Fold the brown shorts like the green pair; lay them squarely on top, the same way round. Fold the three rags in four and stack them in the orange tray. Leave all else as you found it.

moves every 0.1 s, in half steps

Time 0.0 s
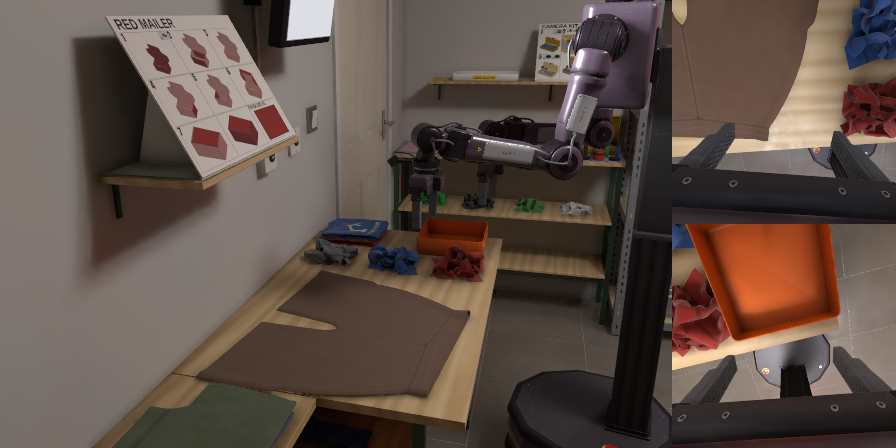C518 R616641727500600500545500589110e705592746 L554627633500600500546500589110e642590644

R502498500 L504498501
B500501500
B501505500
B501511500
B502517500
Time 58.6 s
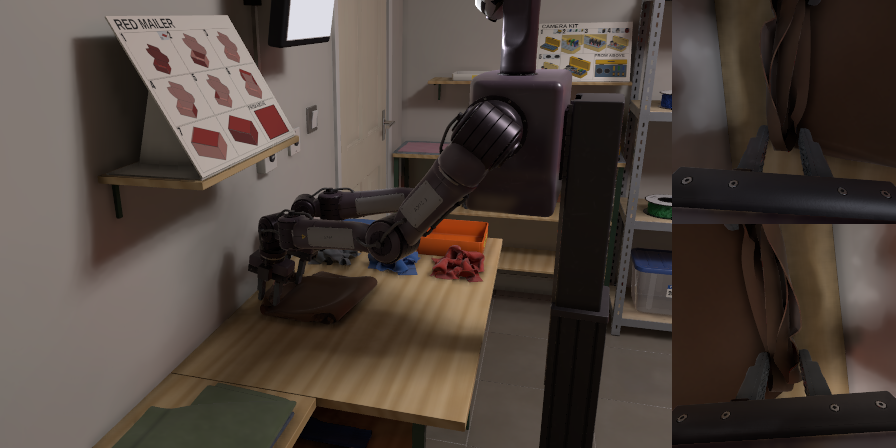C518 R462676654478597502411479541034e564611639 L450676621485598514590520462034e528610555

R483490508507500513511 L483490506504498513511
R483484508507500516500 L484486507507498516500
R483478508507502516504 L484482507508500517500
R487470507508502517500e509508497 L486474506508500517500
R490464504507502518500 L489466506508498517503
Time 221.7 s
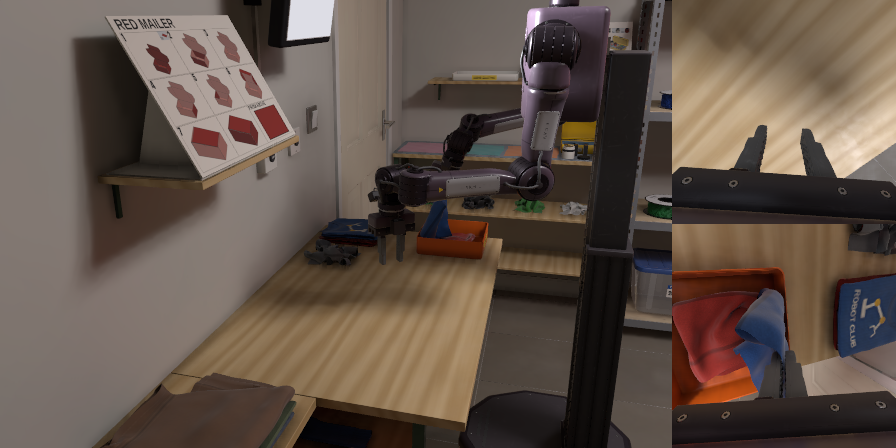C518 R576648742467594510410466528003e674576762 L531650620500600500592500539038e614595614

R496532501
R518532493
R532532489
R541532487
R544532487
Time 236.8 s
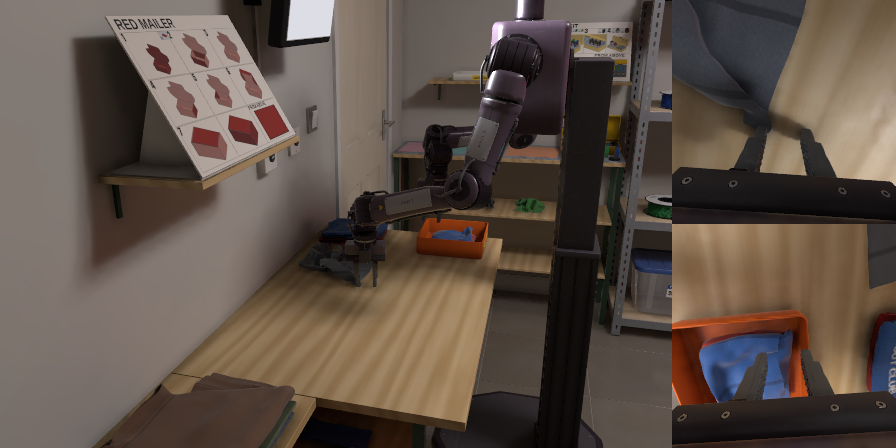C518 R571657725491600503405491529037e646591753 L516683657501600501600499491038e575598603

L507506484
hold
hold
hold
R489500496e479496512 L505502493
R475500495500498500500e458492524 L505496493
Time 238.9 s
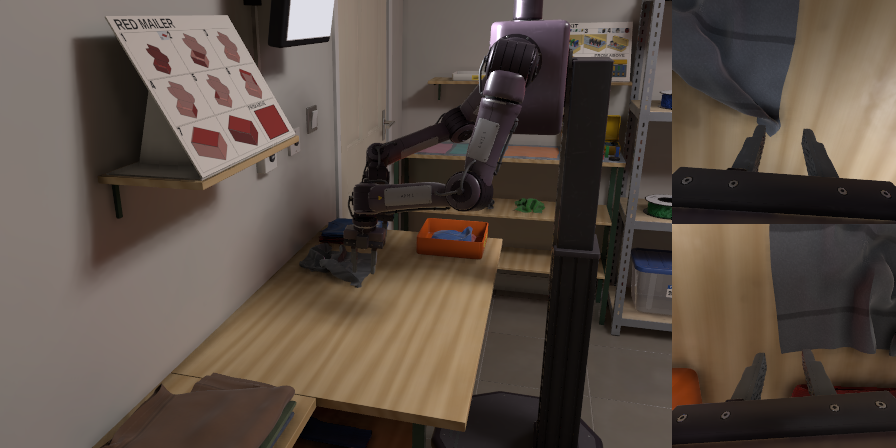C518 R526674719498600500401498517040e595584747 L515673660497600501597504477041e576599602

hold
hold
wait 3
L503498500
L503498503
hold
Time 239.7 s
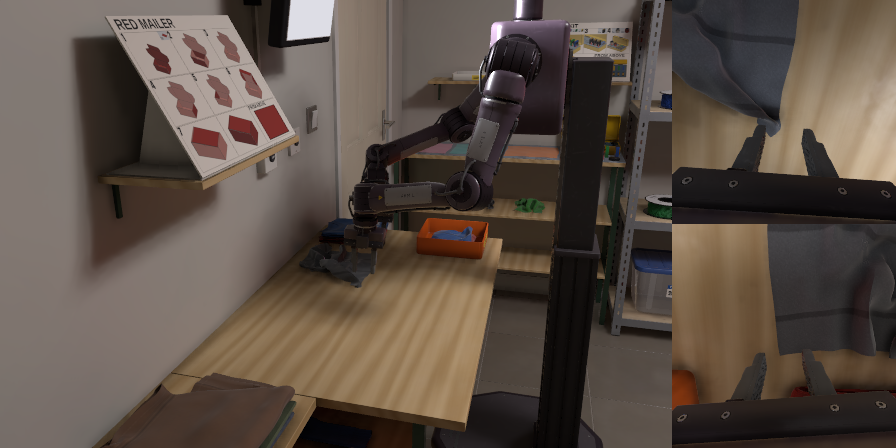C518 R525674719497600500401497516040e595584747 L515673660496600501597504477041e576599602

hold
hold
R502500499 L500500497500504500500
R502502499 L500502497500510500500
R502504499 L497504497500518500500
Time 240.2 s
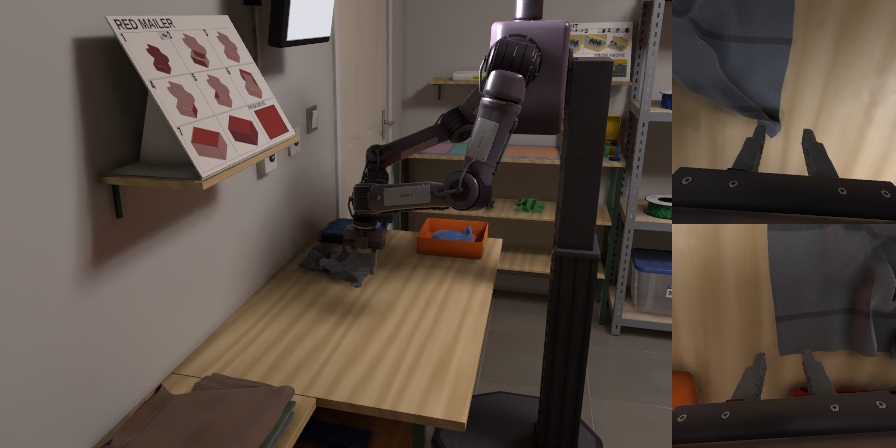C518 R526675719497600500401497516040e595584747 L515674660497600501596504474041e575598602

R502504499 L496504495501524502500
R502506499 L496506495501526502500
R503506500 L498508494500528500500
R503506500 L495506494500528500500
R503508500 L496506495501528502500
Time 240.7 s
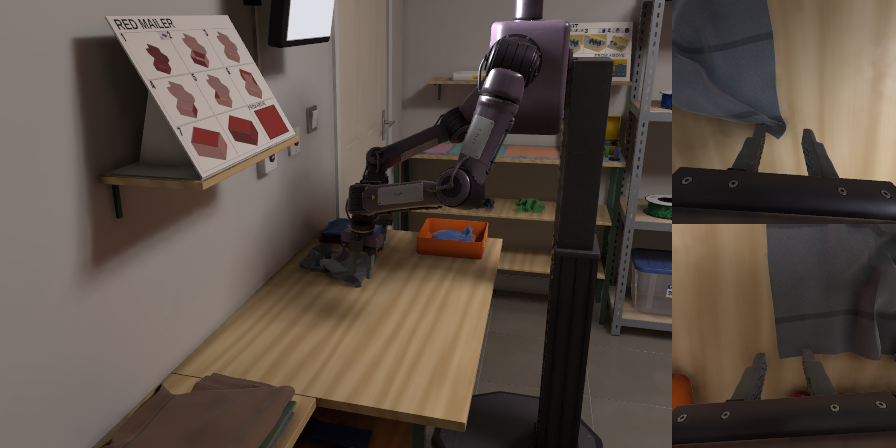C518 R525677719497600500401497516040e595584746 L513676659496600502587504450041e571596599

R503508500 L497508497501528502500
R503506500 L495506494501528502500
R502506499 L496504495500526500500
R502506499 L497506497500522500500
R502510499 L499512498
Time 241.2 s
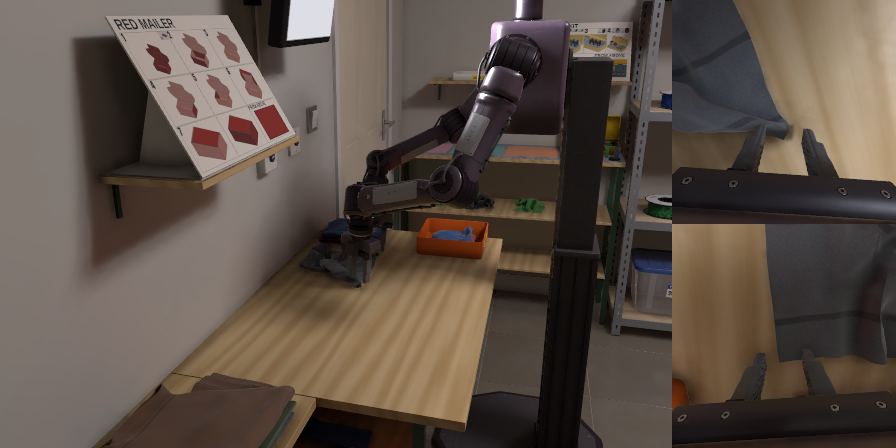C518 R525679719497600501401497516040e595584746 L511678657497600504571505429041e566594597

R503514500 L500518497
R503516500 L503520500
R503516500 L503518500
R502512499 L503514500
R503508500 L503508500
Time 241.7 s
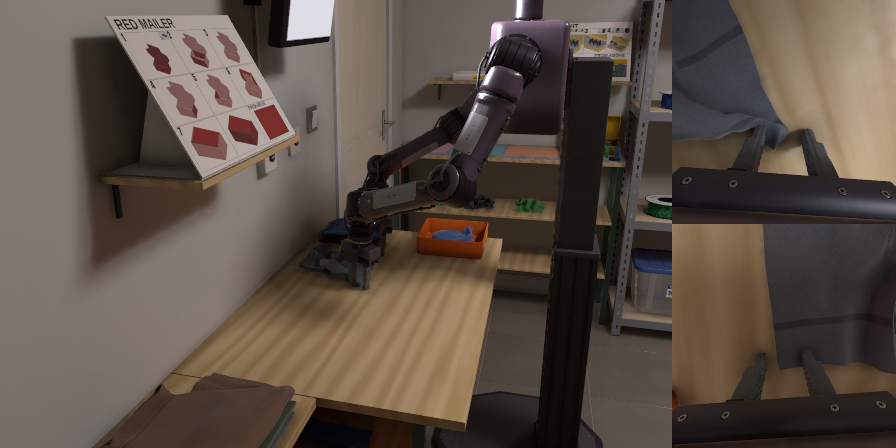C518 R525683719497600501401497516040e594585744 L511683657497600504571505429041e565594598

L503504500
hold
L502504499500502500500
hold
hold
R503504500500500500494
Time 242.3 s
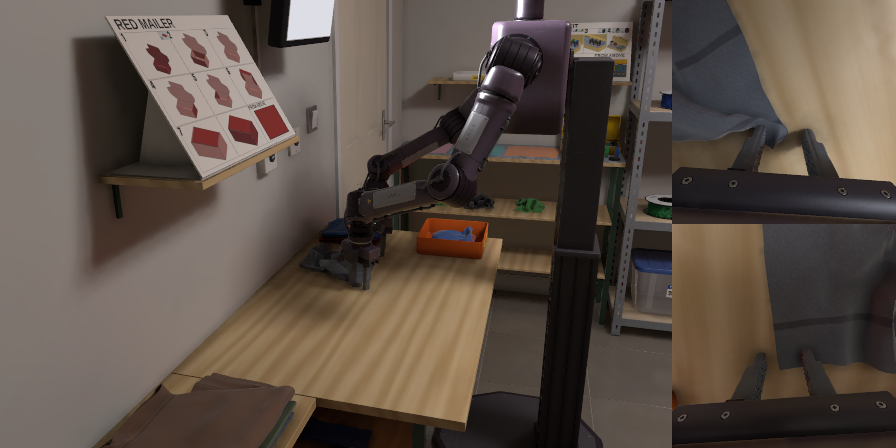C518 R525683719497600500401497516040e594585744 L511683658497600504570505429041e565593598

R500504500500500500489
R498504501
R496504501500500500483
R494504502
R496504501501500502484
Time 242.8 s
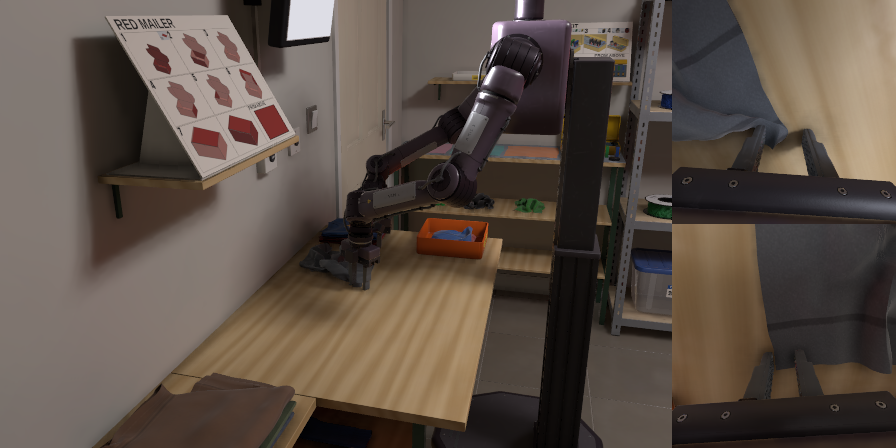C518 R524683719496600501401496516018e593584743 L511683658497600504570505429041e565593598

R498504501
R498504501498500501493
R496504501500500503500
R498504501501500502497
R497504503501500502500
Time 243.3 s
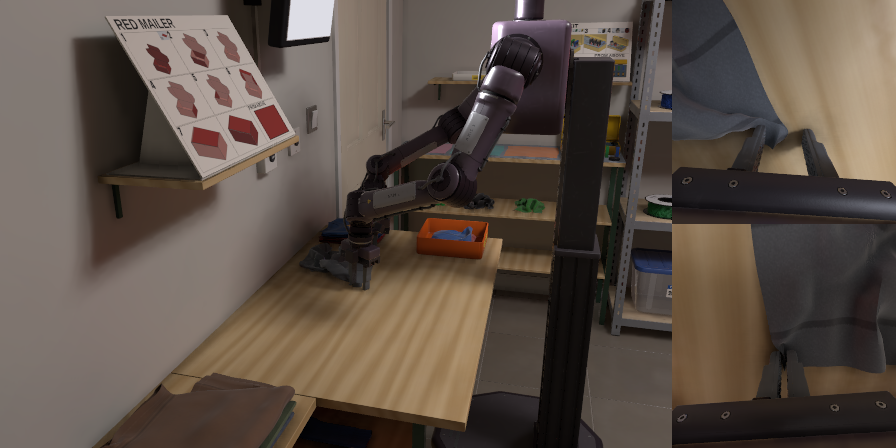C518 R522683719494600501401494516006e593584743 L511683658497600504570505429041e565593598

R498504501500500503495
R498504501501500504500
R498504501
hold
hold
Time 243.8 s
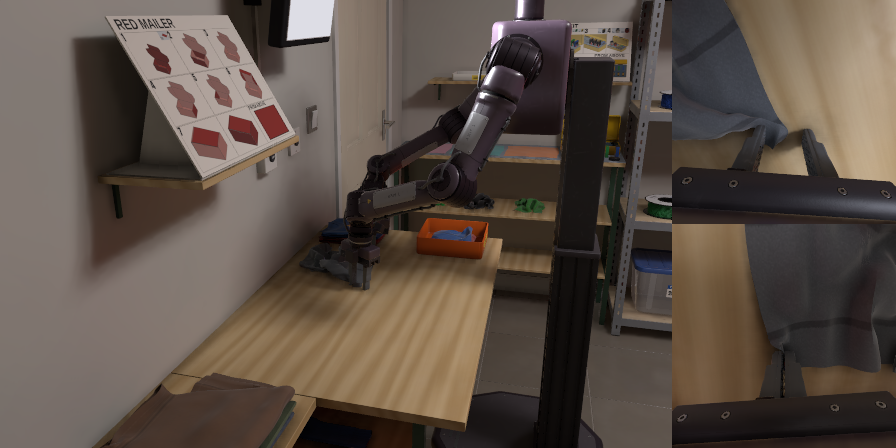C518 R521683719492600501402492516002e593584744 L511683658497600504570505429041e565593598

hold
L502504499500496500500
L500504497500492500500
L499504496500486500500
L499504493500482500500
L501504492500478500500
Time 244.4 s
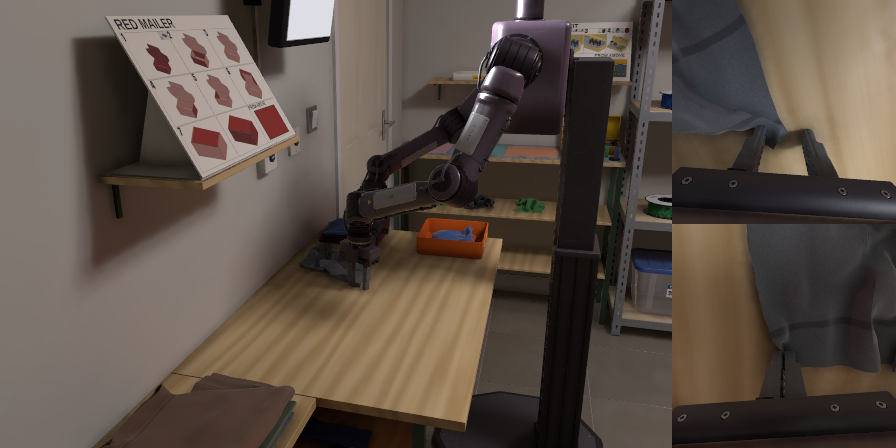C518 R521683719492600501402492516002e593584744 L511683657497600503577505436041e566594598

L500504490500476500500
L501504489499476498500
L500504487497476500500
L500504487497474500500
L501504486499476498500
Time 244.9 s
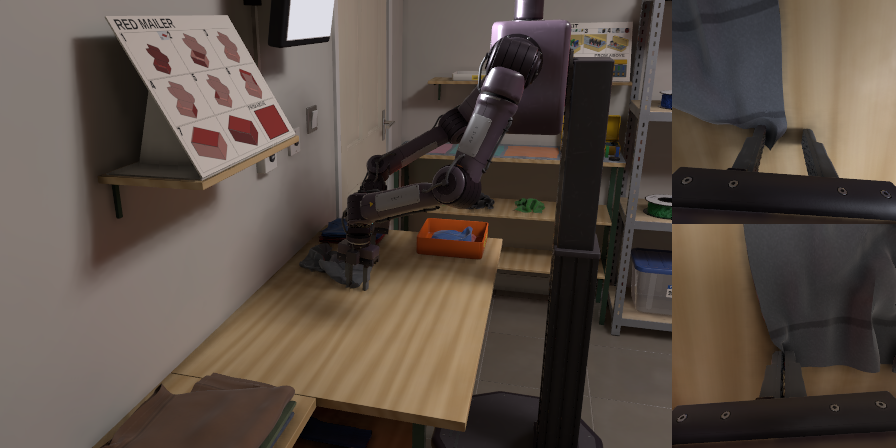C518 R521683719492600501402492516002e593584744 L510683655496600502589504455041e568595599

L501504489499478498500
L500504490499480498500
L501504492499484498500
L504504492499490498500
L504504492499494498500
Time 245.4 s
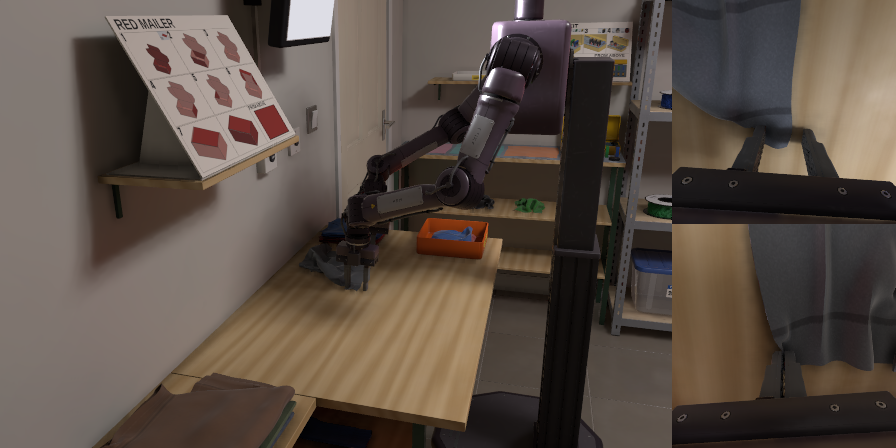C518 R521683719492600501402492516002e593584744 L509683654497600502595504469041e570596599

hold
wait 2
L502504496499500498493
L500504497499500498488
L497504497
L496504498498498501482
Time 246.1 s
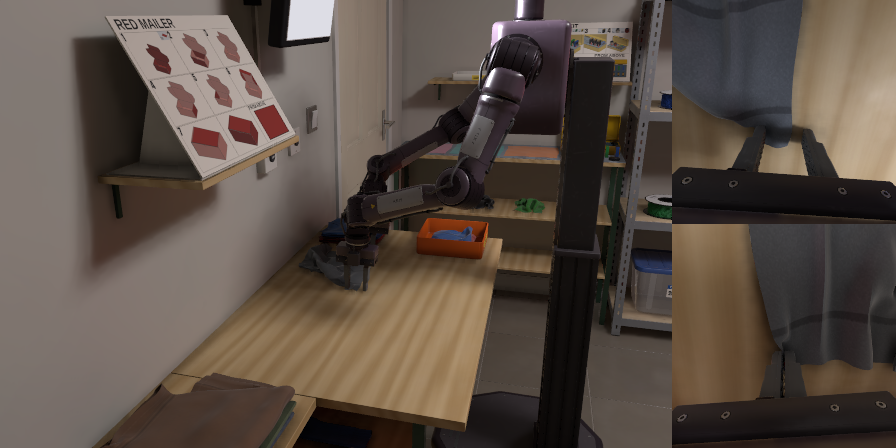C518 R521683719492600501402492516002e593584744 L509683654497600502595504470037e570596599

L496504498
L499504498500500500493
L499504498
L497504497498500501495
L494504499
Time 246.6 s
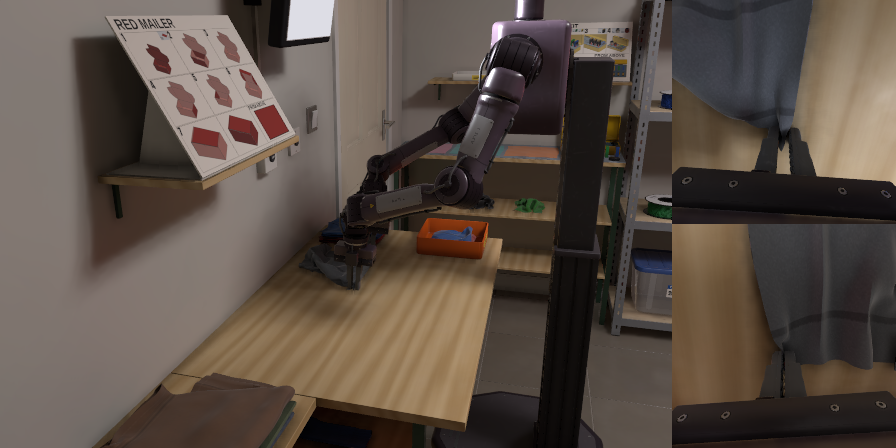C518 R521683719492600501402492516002e593584744 L507683654495600502595505470011e569596599

L496504498500500503497
L496504498
L497504500501500502495
L497504500501500504500
L499504498
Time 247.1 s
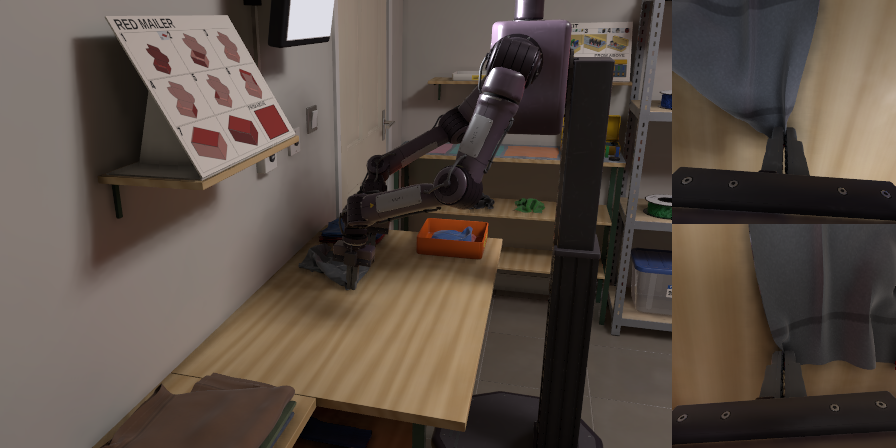C518 R521683719492600501402492516002e593584744 L506683654492600503595509470002e569595598

hold
hold
R504494499501502502500 L500492497501498502500
R503482497501502504500 L499480498
R501466494501502504500 L499466498501500504500
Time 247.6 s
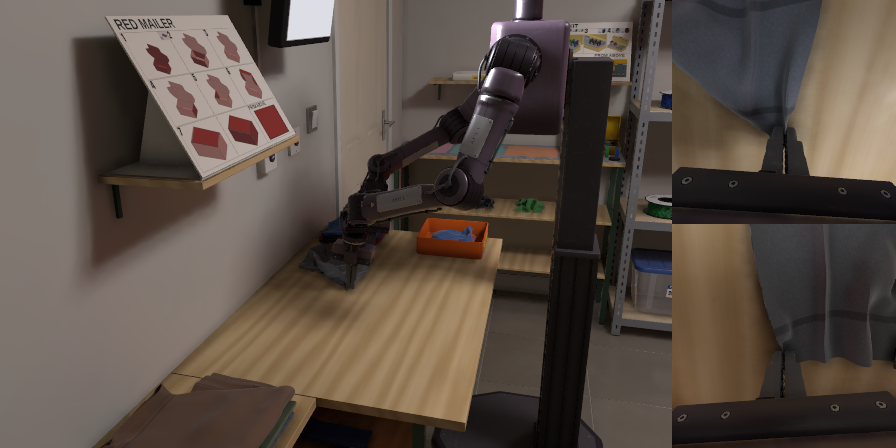C518 R521682719491600502402491517002e595584745 L505682654491600503595510471002e569596597

R502454493502502506500 L500454497502500506500
R501444492504502507500 L498442494501500507500
R497434490505502509500 L496434493502500509500
R493426488504504515500 L491426492503502513500
R490420485504504517500 L487420490504502517500e522504482
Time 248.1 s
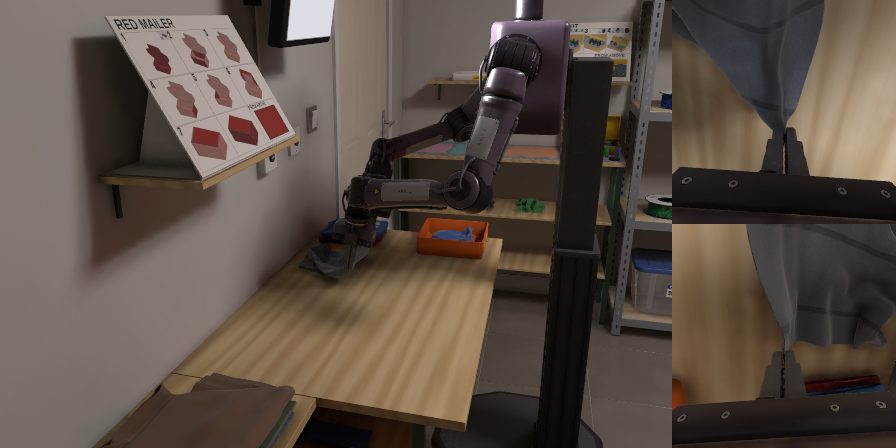C518 R520665716482598506404481519002e599584751 L503665653482598506594519471002e574596592

R489416486504504517500 L484416487505502519500
R489414486505504519500 L486416486505500519500
R489416486505504519500 L483414486505500519500
R490416485505504519500 L483414488505502519500
R489414486504504517500 L483416488506502516500
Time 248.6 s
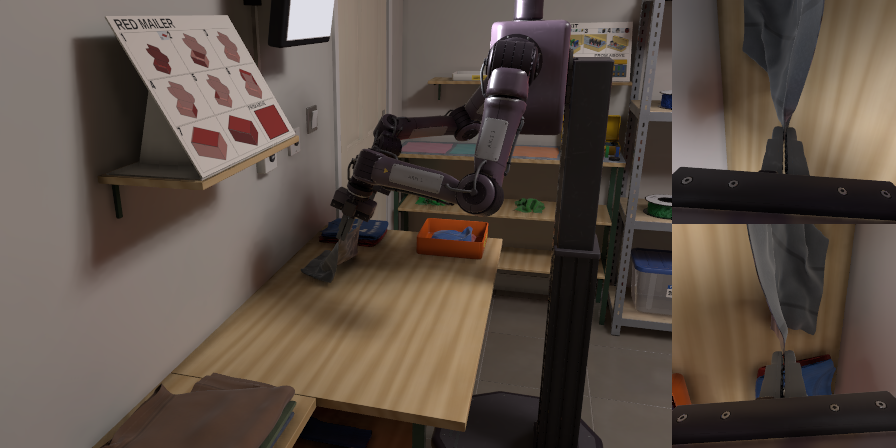C518 R517644713466594510409465521002e601584753 L499644649466593510589535471002e580597588

R490416488503502516500 L485418489504502515500
R491434492505502512500 L488436492502500512500
R493454495504502507500e480496488 L492454496502500509500e505508532
R492460491501500507500e458452527 L493460498501500507500e511510538
R495460491501500507500e438410557 L495462497501500507500e513510541
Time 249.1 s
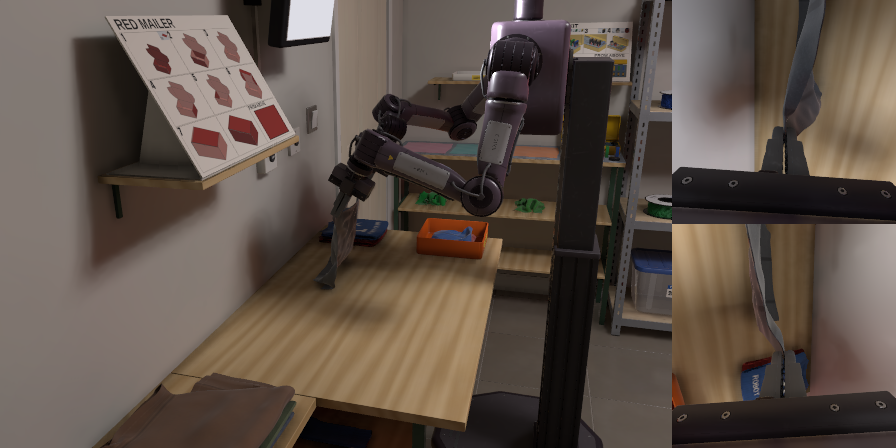C518 R513625709455588513414453521002e595580753 L495625647455588514584547471002e583600597

R496454498504502507500e434392555 L492454496502500509500e514508551
R493444498502502509500e438386541 L491440495503500510500e515506565
R493438498502502509500e449394526 L489436493503500510500e512504565
R495444497502502509500e462414513 L491442495502500512500e505500550
R496456495501500507500e473436504 L493454495502500509500e500500531
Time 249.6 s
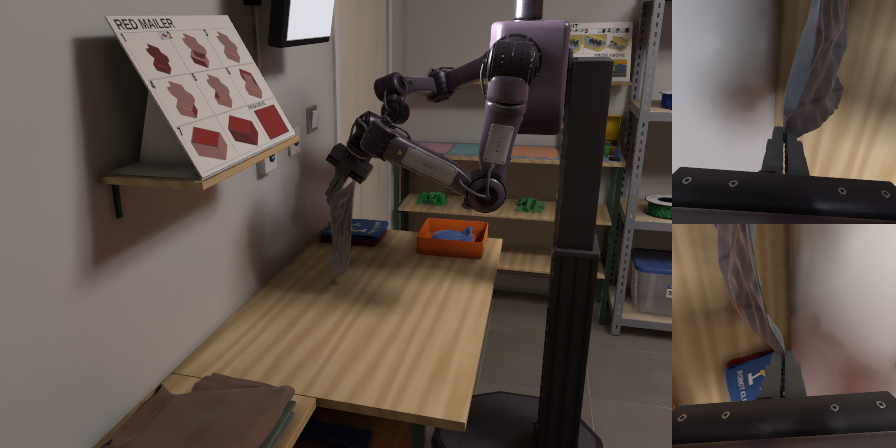C518 R511612709448584516419446521002e580552763 L492612646449584516580554472002e588601615

R496466495501500504500e483454501 L495466494501500507500e498498520
R497478497e489472499 L497478497e495498507
R500492497501500502500e496490498 Le496498498
L502496499
hold
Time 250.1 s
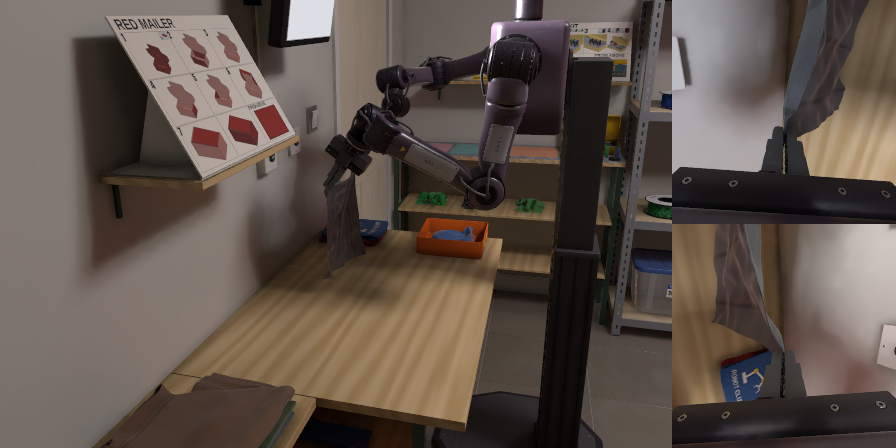C518 R510606708446582517421443521002e577545763 L490606645445582517578557473002e589601618

hold
hold
hold
R503498500
hold
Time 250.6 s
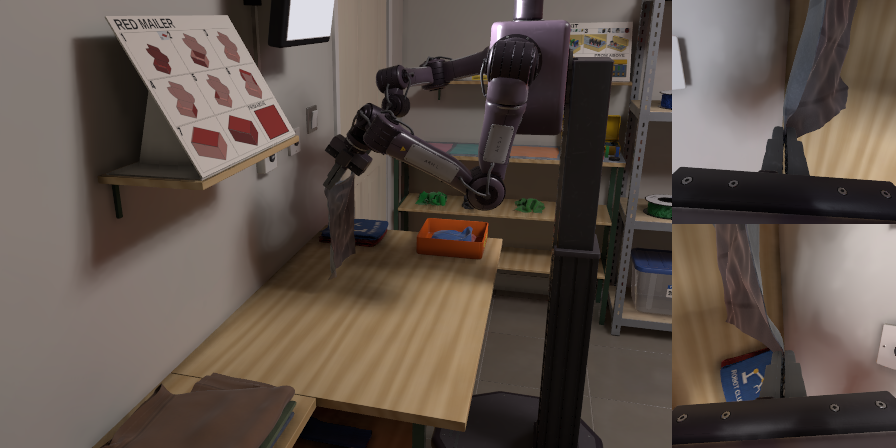C518 R510606708445582517421443521002e578545763 L491606645445582516577557473002e589601618

hold
hold
hold
hold
hold
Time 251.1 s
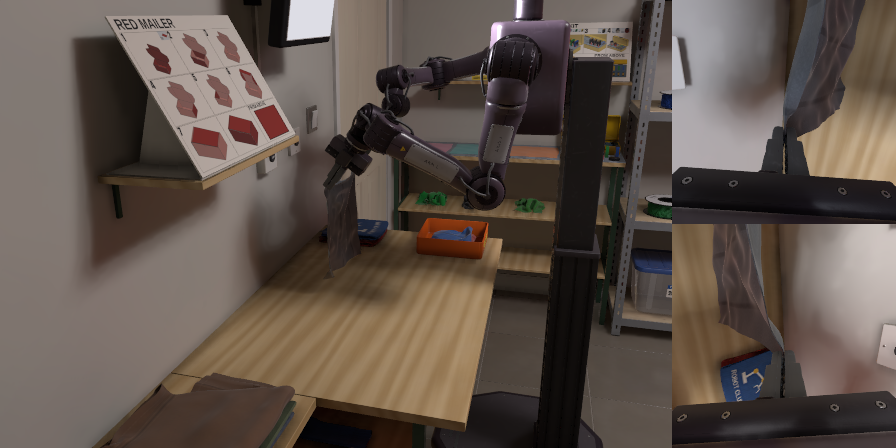C518 R510606708445582517421443521002e578545763 L491606645445582516578557473002e589601618

hold
hold
hold
hold
hold
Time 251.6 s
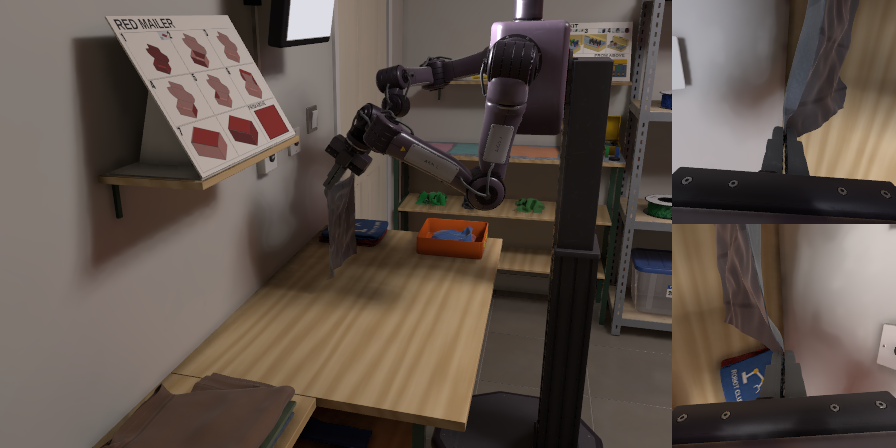C518 R510606708445582517421443521002e578545763 L491606645445582516578557473002e589601618

hold
hold
hold
hold
hold
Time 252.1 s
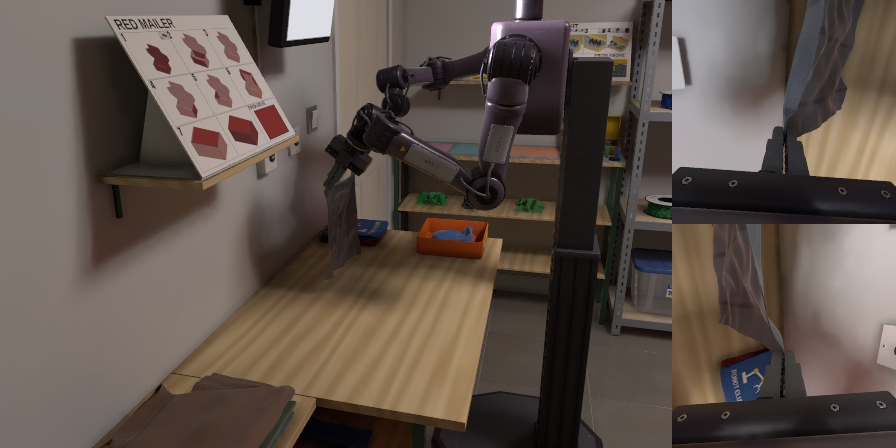C518 R510606708445582517421443521002e578545763 L491606645445582516578557473002e589601618

hold
hold
hold
hold
R504506499 L503506500
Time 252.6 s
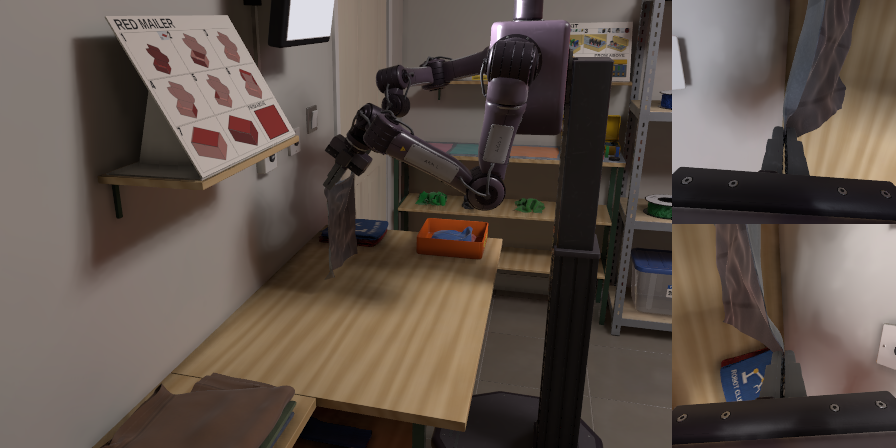C518 R510606708445582517421443521002e578545763 L491606645445582516578557473002e589601618

R504516499e500494503 L503514500501500502500
R504524499e498484504 L503522497
R506526498e498484504 L506528498
R510532497e498490501 L510534497
R515538496e500502500 L513538494
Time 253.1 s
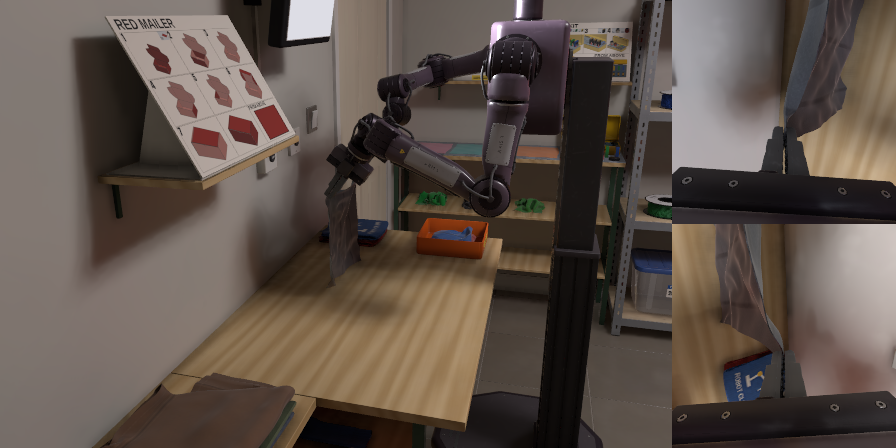C518 R511613708445582517421443521002e577543763 L491613645445582517577557473002e588601600

R522540492 L522540492500502500500
R532540492 L532540492
R544540487499500498500 L545540489
R554542484 L555540485500500497500
R556542483499500498500 L557542484
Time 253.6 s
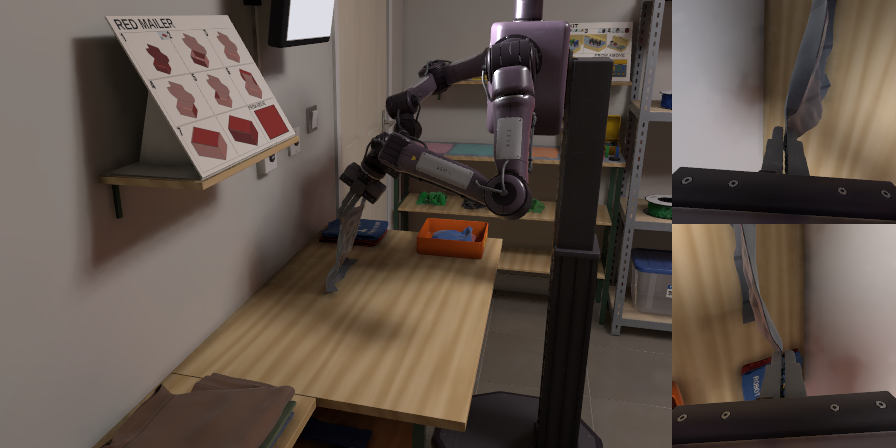C518 R519624705446583517420444521002e579549763 L499624642446582517578557472002e593595575

R557544484499500496500 L554542484499500496500
R553544485498500494500 L551544484498500494500
R551546486498500494500e506520492 L551546486498500494500
R551544486498500494500e505518493 L551546486498500494500
R554544484496500493500e515530496 L553544485498500494500
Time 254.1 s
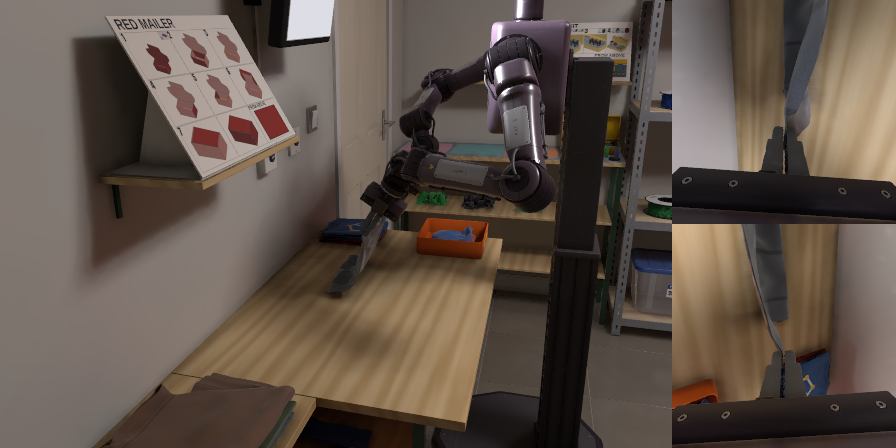C518 R535638700450585516417448522002e581555762 L515638637451586515581551472002e597584559

R554544484496500493500e517532496 L554544487498502494500
R553542485498500494500 L554544487498502494500
R554542484498500494500 L554542484498500491500
R555542485498500491500 L554542484498500491500
R555542485497500490500 L557542484497500490500
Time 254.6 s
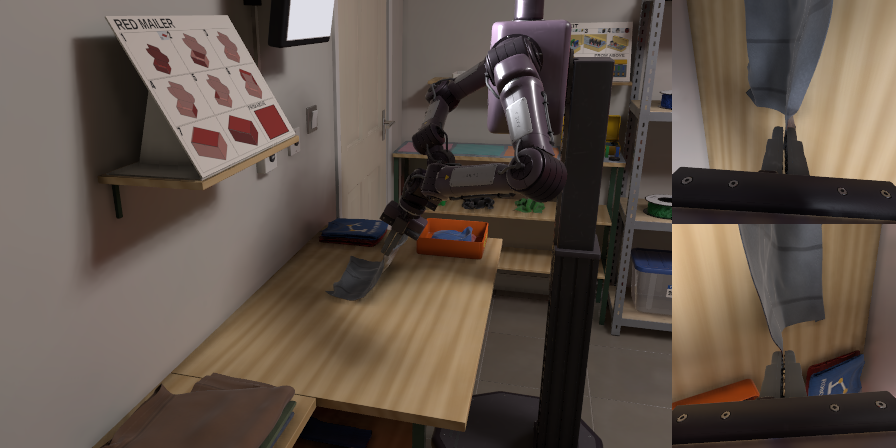C518 R549650696457589514414455523002e585564760 L530650633457589514584545470002e599576551

R556542483497500490500 L557542484497500490500
R556540483497500490500 L557540484495500491500
R557538484497500490500e504514492 L558538486495500491500
R557534484495500491500e502512490 L555536485498500491500
R555532485495500491500e508514494 L554532484498500491500
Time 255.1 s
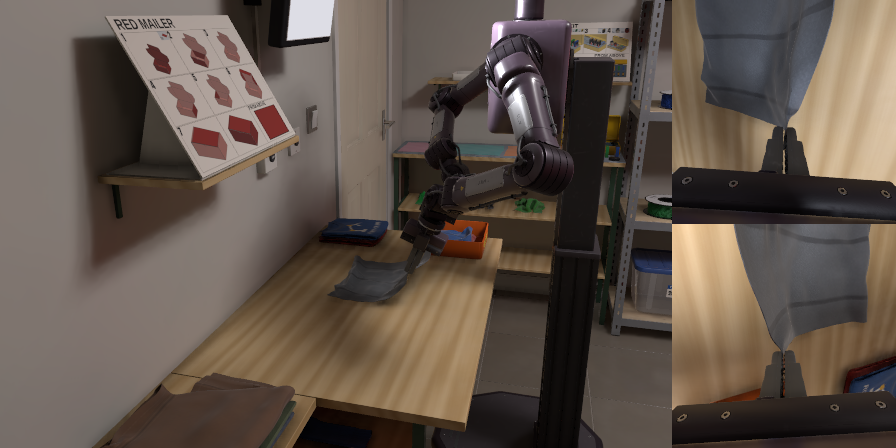C518 R564661691466593511410464525002e587569757 L545661628466593511588536469002e601573549

R551526486498500491500e508516491 L553526485498500491500
R548522486498500491500 L548522489498500491500
R542520488496500493500 L542520488496500493500
R536516491498500494500 L539516491498500494500
R532512492499500496500 L533512493498500494500
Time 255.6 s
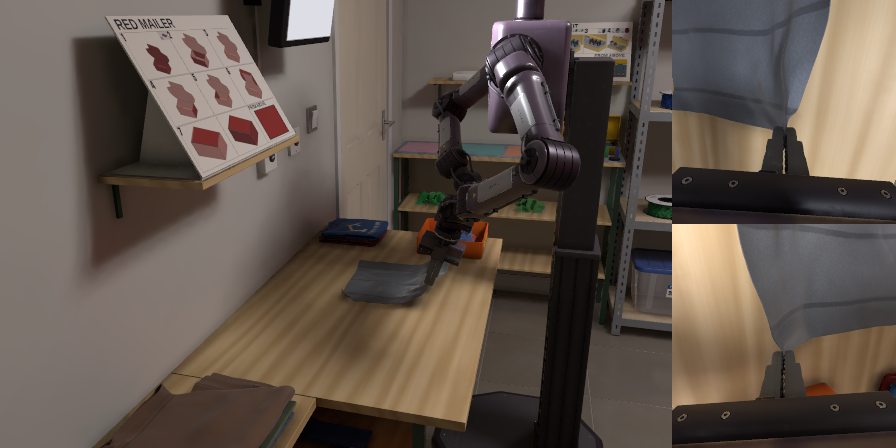C518 R576668687473596509408471526002e589573755 L557668625472596509590529468002e603571547

R529510494499500496500 L528510493
R525508495499500496500 L523508494499500496500
R517506496 L517506496
R510502497499500498500 L512502498
R504500499
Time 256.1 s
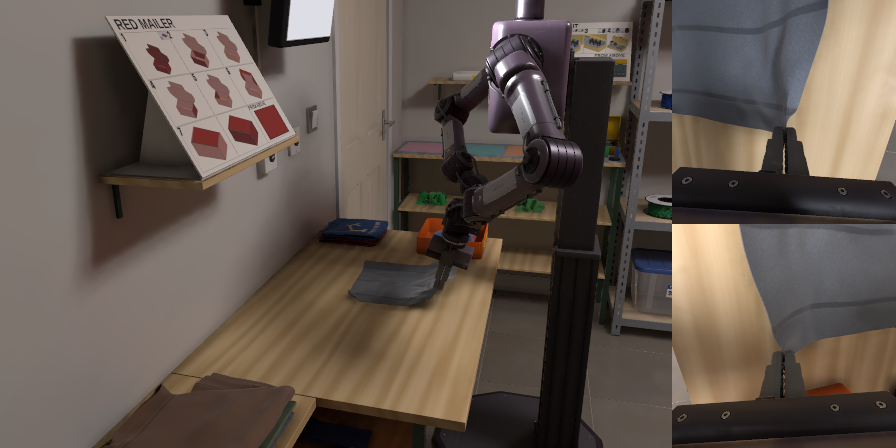C518 R582670686475596508407474526002e590575754 L562670623475597508591526468002e604570547

hold
hold
hold
hold
L503500503
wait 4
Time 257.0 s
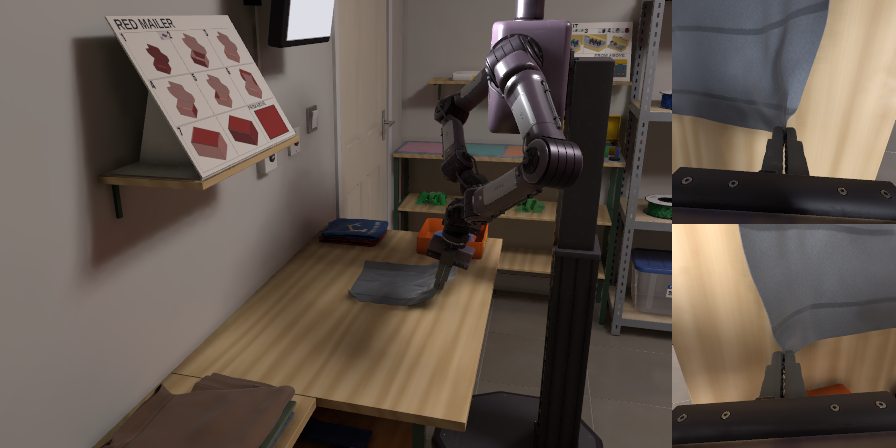C518 R582670685475597508407474526002e590575754 L562670623475597508591526468002e604570547

R497496503 L497494503
R491490505 L493488504500498500500
R487484506 L488482505500496500500
R481482508 L485480507500496500500
R475480510500500503500e491486508 L478478508501496502500
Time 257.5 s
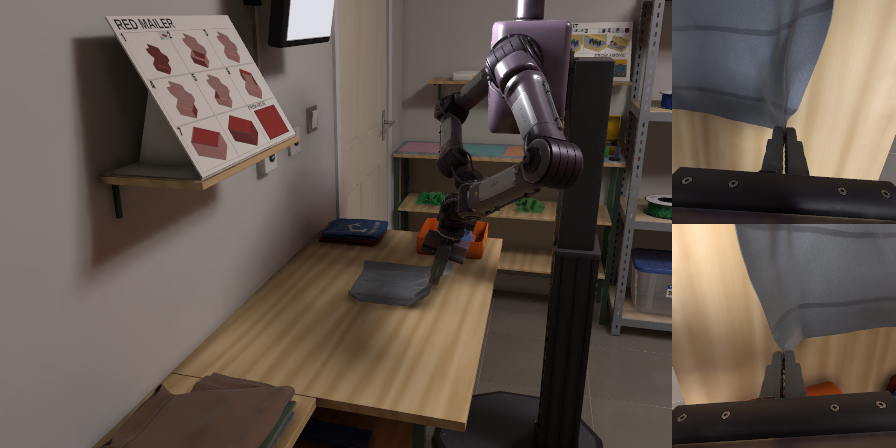C518 R577666687475597508407474526002e591574756 L558666624475597508592526470002e604570547

R472478510 L472474510501494502500
R465476511 L468474511501494502500
R459476513 L462478511501494502500
R456482516500498503500 L456482513e517534530
R453486515 L453486515e516544538
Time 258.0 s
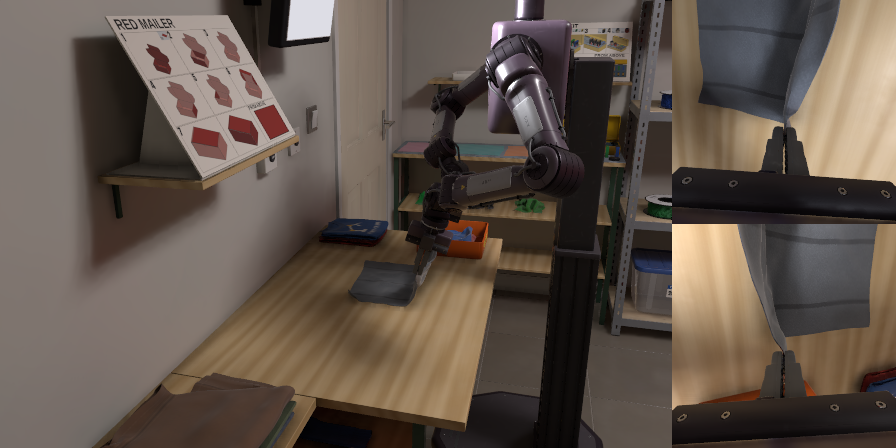C518 R567661690474596507407473525002e588570758 L549661627474596508593528475002e606575551

R449486516 L452488517e507546543
R447488515 L449490514e501546546
R447490515 L449490514e497544549
R449492514 L452494514e491542552
R450496515499500498500 L453498515499498498500e484540552
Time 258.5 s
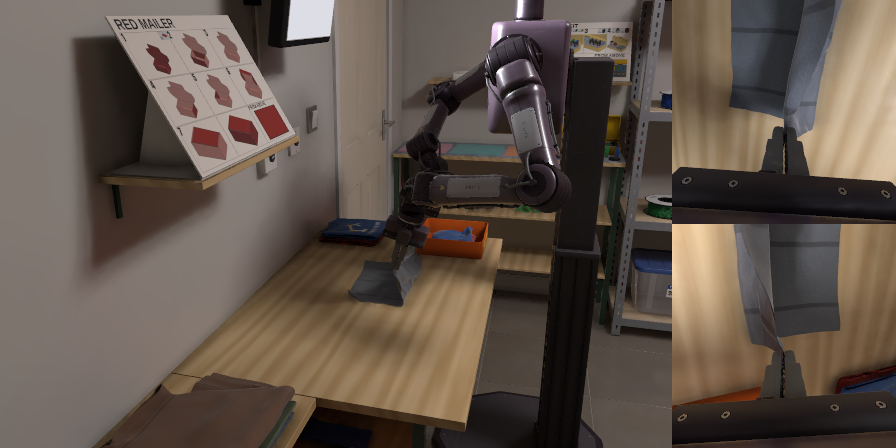C518 R551658694474596507407473525002e585565759 L533658631474596508593527475002e606587563

R452502514 L455504514e479538553
R453512513499500496500 L455514514497500497500e473534549
R456522513 L456524513499500496500e464528545
R456528513499502496500 L458530512499500496500e458520537
R459534510498500494500 L462534511499500496500e457514533
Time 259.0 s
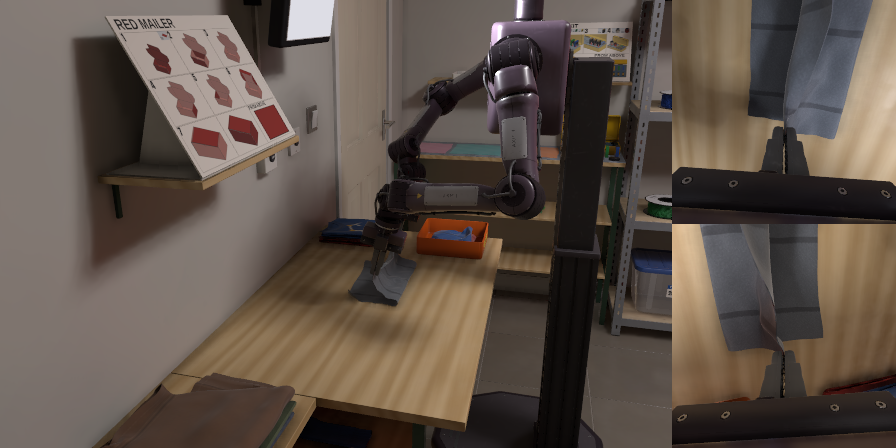C518 R537664698478597506406477526002e582564757 L520665635478597506594523475002e598595576

R462536511498500494500 L465534511499500496500e457510530
R466536510499500496500 L466534510498500494500
R472534510499500496500 L472532507498500494500
R476532509498500494500 L477530506499500496500
R481530505 L481528505499500496500
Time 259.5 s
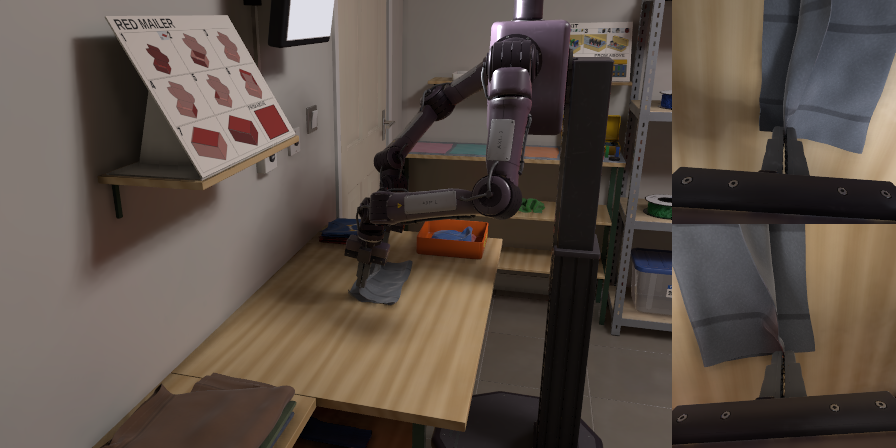C518 R528674701483598505405483526002e579566750 L511675637483598504595517474002e588597583

R484528506497500497500 L484528506499500496500
R489524506499500496500 L488524505499500496500
R493520504 L491518505
R494516502499500498500 L494514502
R496512501499500498500 L496512501499500498500
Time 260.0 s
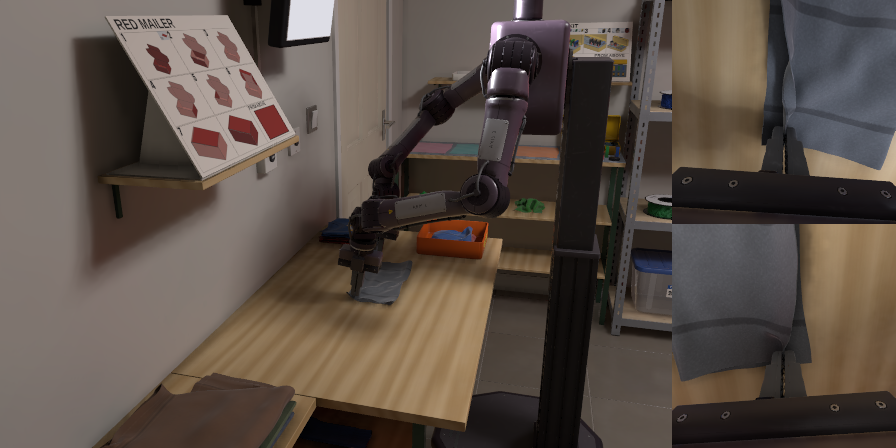C518 R525681701486599504405486526002e578569745 L508681638486599504596515474002e582597587

hold
R501500502
hold
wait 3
R503498500500500500518 L503498500500500500518
R503498500500500500522 L503498500500500500522
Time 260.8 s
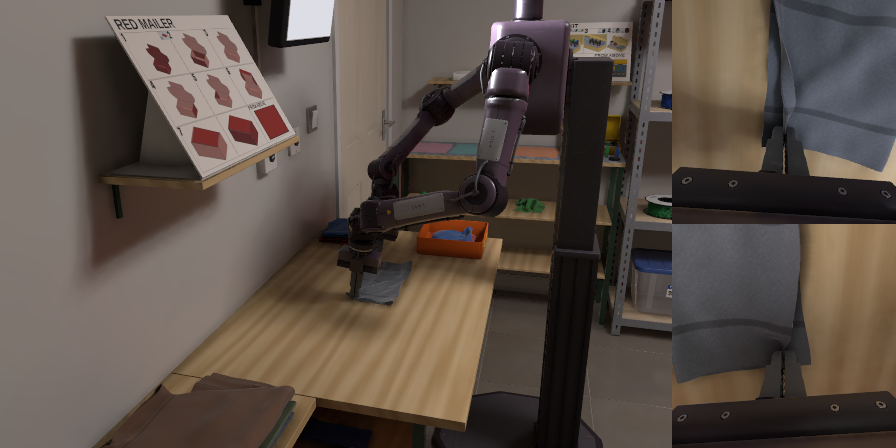C518 R525681701486599504404486526002e578569744 L508681638487599504596514474002e581597587

R500498503 L498498501501500502500
R494496502500500503520 L493496504501500504523
R485494504 L481494505501500502500
R478494508500500500500 L469490507500500497500
R474494509 L465482508499498496500
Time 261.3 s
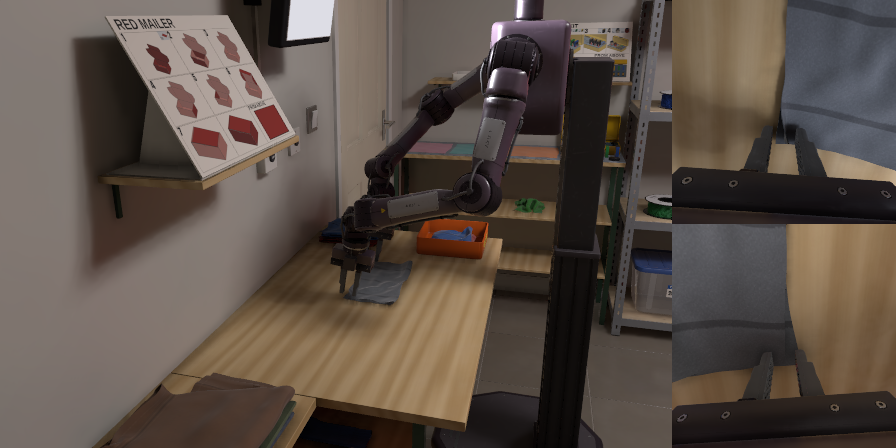C518 R522680702485599504405485526025e577569743 L503680639486599504595515474025e578597589

R476492509500500497500 L471476506499494496504
R482484510 L483468501500490497500
R485476507499500498504 L494466499500488497500
R492470506497500497500 L500468500500486497500
R499468506500500497507e488480505 L503472500500484497503
